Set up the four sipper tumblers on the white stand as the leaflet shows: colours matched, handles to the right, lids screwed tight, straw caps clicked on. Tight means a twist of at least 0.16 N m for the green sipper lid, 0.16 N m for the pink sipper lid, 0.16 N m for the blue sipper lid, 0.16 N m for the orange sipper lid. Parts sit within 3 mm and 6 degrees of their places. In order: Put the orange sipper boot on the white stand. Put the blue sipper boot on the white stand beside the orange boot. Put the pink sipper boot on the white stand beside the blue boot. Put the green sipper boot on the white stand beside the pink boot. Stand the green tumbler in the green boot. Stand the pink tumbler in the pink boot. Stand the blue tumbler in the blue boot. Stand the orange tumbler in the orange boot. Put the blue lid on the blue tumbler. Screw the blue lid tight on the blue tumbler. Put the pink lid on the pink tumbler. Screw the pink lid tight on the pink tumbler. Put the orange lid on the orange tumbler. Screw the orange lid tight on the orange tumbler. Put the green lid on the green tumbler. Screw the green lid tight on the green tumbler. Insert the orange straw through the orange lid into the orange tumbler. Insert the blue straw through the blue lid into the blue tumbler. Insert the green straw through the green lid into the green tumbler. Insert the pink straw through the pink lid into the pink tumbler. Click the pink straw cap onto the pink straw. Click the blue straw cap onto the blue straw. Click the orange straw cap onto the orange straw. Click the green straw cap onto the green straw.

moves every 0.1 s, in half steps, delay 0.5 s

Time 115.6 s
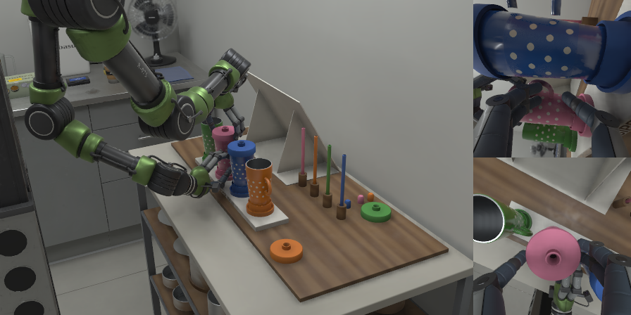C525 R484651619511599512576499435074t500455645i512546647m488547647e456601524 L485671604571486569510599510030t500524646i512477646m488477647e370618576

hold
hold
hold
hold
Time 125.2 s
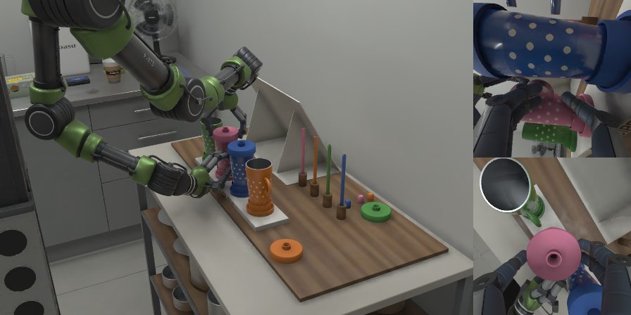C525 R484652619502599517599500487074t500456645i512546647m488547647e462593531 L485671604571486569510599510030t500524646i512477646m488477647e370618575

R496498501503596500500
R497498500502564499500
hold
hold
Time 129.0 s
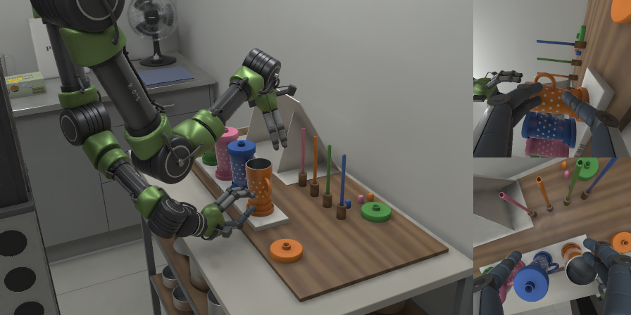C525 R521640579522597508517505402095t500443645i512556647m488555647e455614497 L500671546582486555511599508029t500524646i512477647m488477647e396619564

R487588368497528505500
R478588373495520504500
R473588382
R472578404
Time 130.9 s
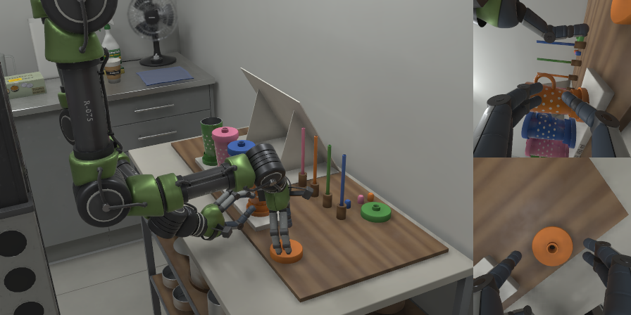C525 R522678518517599497481500402095t500443645i512556647m488555647e429620471 L500671546582486555511599508029t500524646i512477647m488477647e396619564

R498534501i500495500m500495500
R498544501t500506500i500495500m500495500 L498498501
R497544500t500506500i500495500m500495500
R497536500t500506500i500495500m500495500
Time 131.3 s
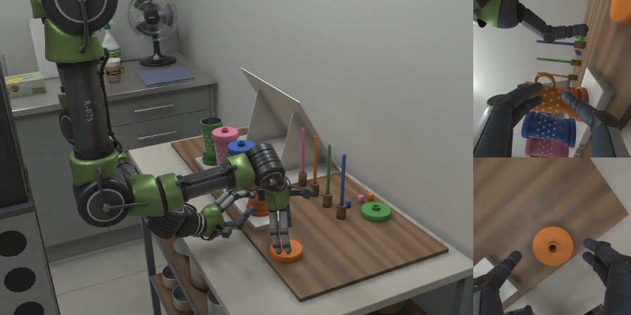C525 R522678518517599497481500402095t500443645i512556647m488555647e429620471 L500671546582486555511599508029t500524646i512477647m488477647e396619565

Rt500506500i500495500m500495500
R496510501t500505500i500495500m500495500
Rt500501500i500499500m500499500
Rt500506500i500496500m500496500
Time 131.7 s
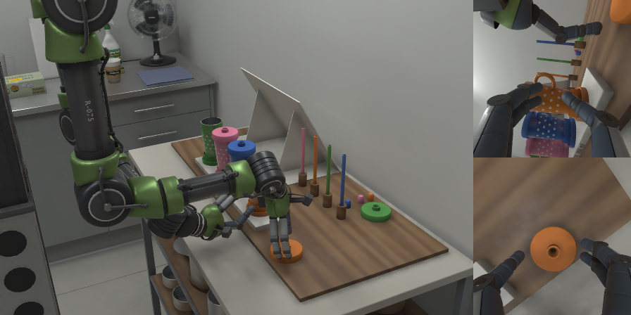C525 R522684519517599497481500402085t500449645i512551646m488550646e430620471 L500671546582486555511599508029t500524646i512477647m488477647e396619565

R497504500t500511499i500491500m500491500
Rt500515499i500488500m500488500
hold
Rt500515499i500487500m500487500
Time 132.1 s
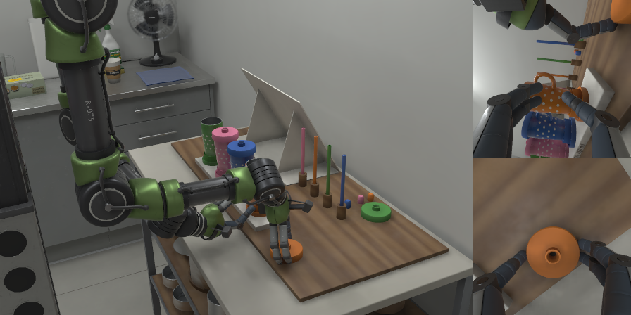C525 R522688519517599497481500402076t500454645i512547646m488547646e430620471 L500671546582486555511599508029t500524646i512477647m488477647e396619565

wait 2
R497488500
R496468501
R495432507502496499500
R494398515502492499500
R491374530503486497500
R487364547503478497500
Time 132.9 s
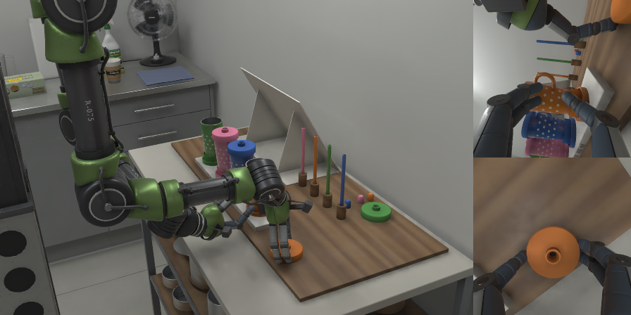C525 R522688519517598497481500402074t500455645i512546646m488546647e430620471 L500671547582486555511599508029t500524646i512477647m488477647e396619565

R482364564503466497500
R478370577502454499500
R475380593502438499500
R470394605500424500500
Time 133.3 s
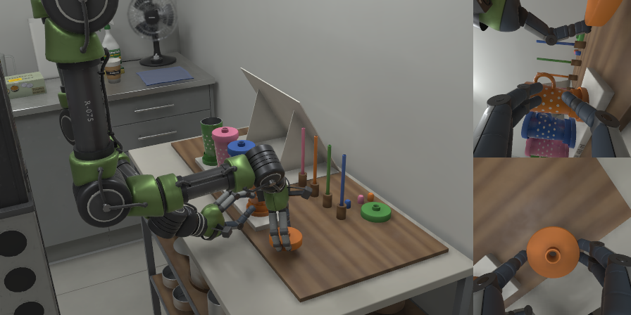C525 R522676520517598498484501401074t500455645i512546647m488545647e429620471 L500671546582486555511599508029t500524646i512477647m488477647e396619565

R466418616498414501500
R460440621496410501500
R457472624496410501500
R453496616496418501500
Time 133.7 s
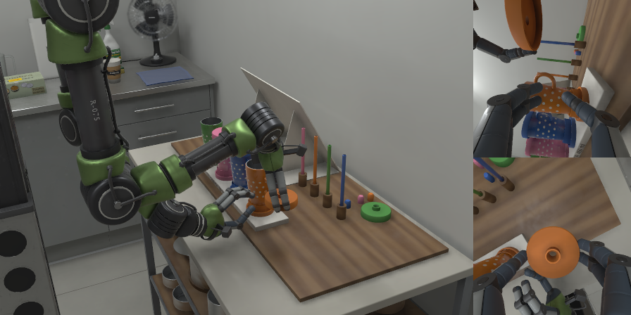C525 R519654531519598503504502400074t500455645i512546647m488545647e433620472 L500671546582486555511599508029t500524646i512477647m488477647e396619565

R461514591497440503500
R470518561500464503500
R483514532
hold
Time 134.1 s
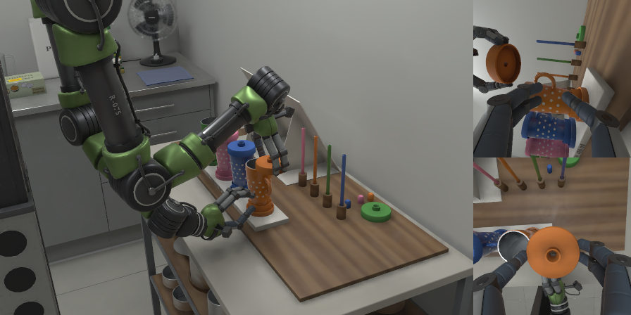C525 R514641550516598510549501413074t500455645i512546647m488545647e446619481 L500671546582486555511599508029t500524646i512477647m488477647e396619565

R495502504
hold
hold
R497508500 L511500507
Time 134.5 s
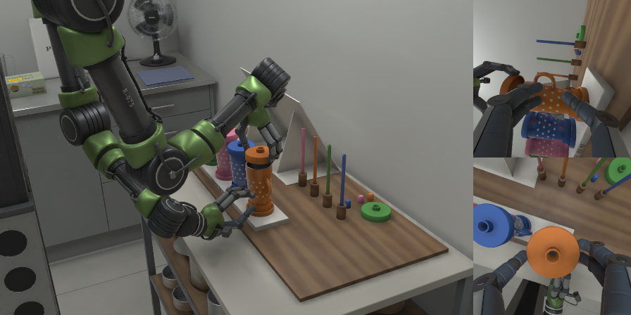C525 R508643564512599512575500434074t500455645i512546647m488545647e453616491 L500671547582486555511599508029t500524646i512477647m488477647e396619565

R496516498 L526500512
R496524498 L538498518
R496524498 L543498521
R497522500 L538498518
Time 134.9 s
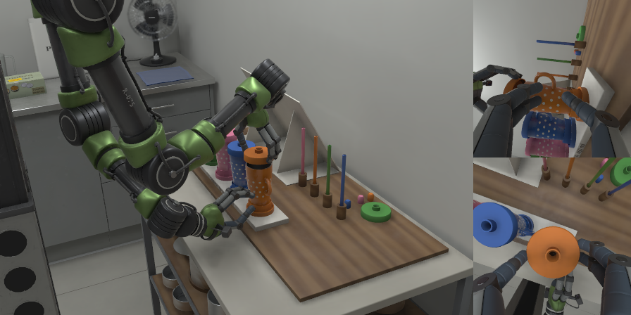C525 R507644565511599513576500435074t500455645i512546647m488545647e454615491 L500671546582486555511599508029t500524646i512477647m488477647e396619565

R497516500 L529498513
R497510500 L514500507
hold
hold
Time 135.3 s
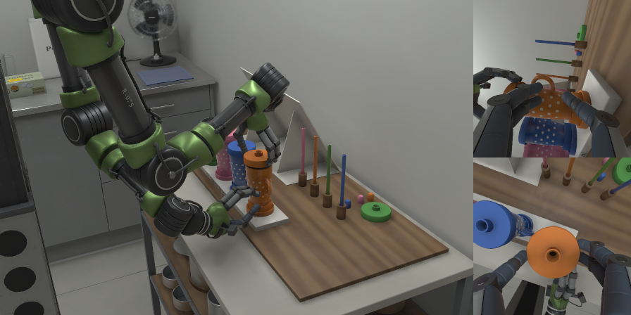C525 R507647565511599513576500434074t500455645i512546647m488545647e453616491 L504671549582486555511599508029t500524646i512477647m488477647e398619564

L500498500
hold
Li500499500
hold
